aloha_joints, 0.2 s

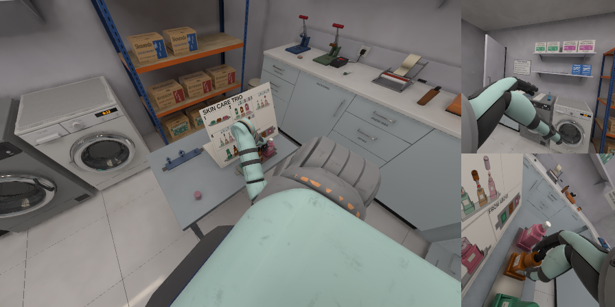R joints 7 1 35 111 11 -139 123, 257 -502 84, 0 0 -100, -50 -87 0, 31, tips 13 17 105, 20 61 106, 6 61 105. L joints -46 55 69 130 118 -44 49, 285 454 470, 65 -61 -46, -76 -51 -40, 81, tips 13 10 103, 18 -89 104, 3 -89 105. Torso joints 410. Base. Head -49 51. Camera 44 -56 657, 41 -47 -78, -75 -66 1
[-0.795, 0.965, 1.202, 2.275, 2.052, -0.773, 0.848, 1.00, 0.013, 0.010, 0.103, 0.018, -0.089, 0.104, 0.003, -0.089, 0.105, 0.123, 0.021, 0.617, 1.943, 0.197, -2.428, 2.143, 0.39, 0.013, 0.017, 0.105, 0.020, 0.061, 0.106, 0.006, 0.061, 0.105, 0.410, 0.000, 0.000, 0.000, -0.848, 0.891]

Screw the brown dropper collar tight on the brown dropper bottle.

[-0.796, 0.963, 1.203, 2.277, 2.053, -0.773, 0.848, 1.00, 0.013, 0.010, 0.103, 0.018, -0.089, 0.104, 0.003, -0.089, 0.105, -0.041, 0.128, 0.487, 2.036, 0.344, -2.307, 1.963, 0.39, 0.013, 0.017, 0.105, 0.020, 0.062, 0.105, 0.005, 0.062, 0.105, 0.410, 0.000, 0.000, 0.000, -0.847, 0.891]
